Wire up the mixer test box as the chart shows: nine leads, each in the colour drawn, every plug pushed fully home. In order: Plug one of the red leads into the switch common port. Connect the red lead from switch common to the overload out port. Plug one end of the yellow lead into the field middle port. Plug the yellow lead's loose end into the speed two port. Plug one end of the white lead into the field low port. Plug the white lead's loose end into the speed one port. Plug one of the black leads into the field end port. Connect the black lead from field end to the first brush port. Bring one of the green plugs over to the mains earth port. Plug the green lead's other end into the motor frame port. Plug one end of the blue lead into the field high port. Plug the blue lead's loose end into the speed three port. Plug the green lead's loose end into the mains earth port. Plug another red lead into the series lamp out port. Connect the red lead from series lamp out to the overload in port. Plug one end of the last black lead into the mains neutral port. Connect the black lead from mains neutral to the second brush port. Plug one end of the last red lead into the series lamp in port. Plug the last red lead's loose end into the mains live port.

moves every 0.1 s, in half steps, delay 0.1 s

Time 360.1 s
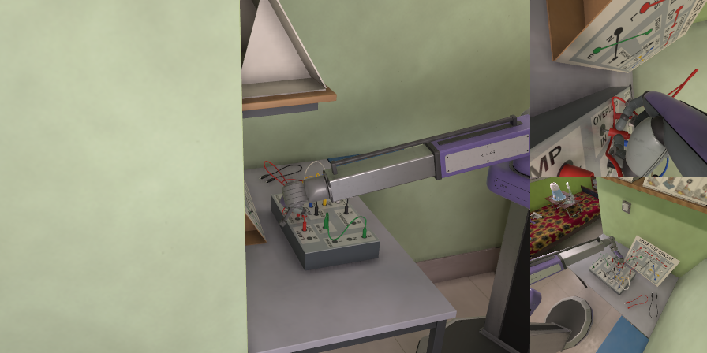C528 R527762673552575540440499580000t516538604i521557604m507532570r492529564l483531556e544717636

R496504496t504517489i500486490
Rt504518488i503484488
Rt505519487i504483487
hold
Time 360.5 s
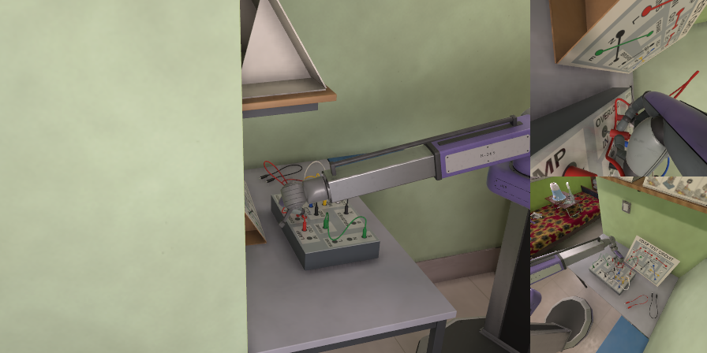C528 R526763672552575540440499580000t515538604i519557604m507532570r492529564l483531556e543717635

hold
R500504500
R498506498
R498510498
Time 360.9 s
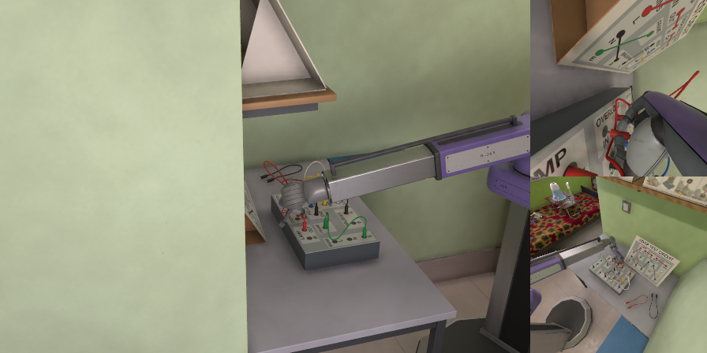C528 R526763672552575540440499580000t515538604i519557604m507532570r492529564l483531556e543718635

R500512500
R500514500
R500516500
R500518500
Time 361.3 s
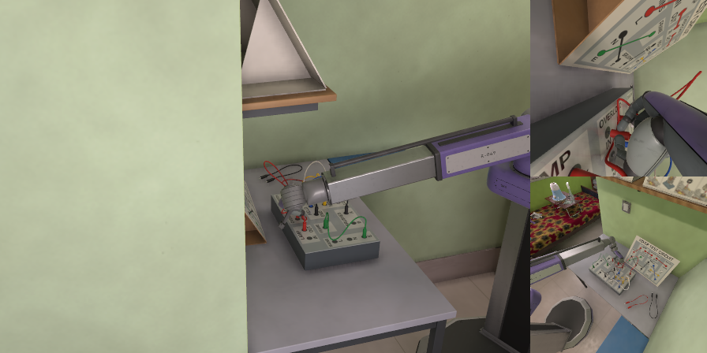C528 R526764672552575540440499580000t515538604i519557604m507532570r492529564l483531556e543719635

R502518500
R502518500
hold
hold
